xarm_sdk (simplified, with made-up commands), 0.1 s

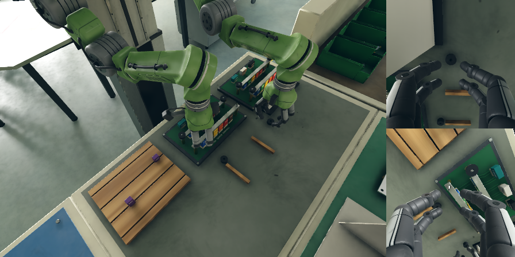R 420 -147 970, -1 0 -100, -81 58 0, 32, tips 18 -24 146, 18 24 146, -18 24 146, -18 -24 146. L 528 96 915, 0 0 -100, 100 -1 0, 32, tips 18 24 147, 18 -24 147, -18 -23 146, -18 24 146. Base. Camera 661 -378 1492, -43 37 -82, 73 68 -7
right.set_servo_cartesian([420.3, -147.3, 970.0, 179.8, -0.4, -125.6])
right.set_gripper_position(218)
right.move_thumb(18.5, -24.3, 146.3)
right.move_index(18.4, 24.0, 146.5)
right.move_middle(-18.4, 23.8, 146.4)
right.move_ring(-18.4, -23.6, 146.4)
left.set_servo_cartesian([528.2, 95.7, 914.8, -180.0, 0.0, 89.4])
left.set_gripper_position(213)
left.move_thumb(18.5, 23.7, 146.9)
left.move_index(18.4, -23.8, 146.7)
left.move_middle(-18.4, -23.5, 146.3)
left.move_ring(-18.4, 23.9, 146.5)
base.move(0.0, 0.0, 0.0)

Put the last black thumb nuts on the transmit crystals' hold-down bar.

right.set_servo_cartesian([431.7, -140.7, 969.3, 180.1, 0.2, -100.1])
right.set_gripper_position(214)
right.move_thumb(18.4, -24.2, 145.5)
right.move_index(18.4, 23.3, 145.9)
right.move_middle(-18.4, 23.0, 146.5)
right.move_ring(-18.4, -22.9, 146.5)
left.set_servo_cartesian([528.0, 95.7, 914.7, -180.0, -0.1, 89.4])
left.move_middle(-18.4, -23.7, 146.4)
left.move_ring(-18.4, 24.0, 146.4)
base.move(-0.1, 0.0, 0.0)
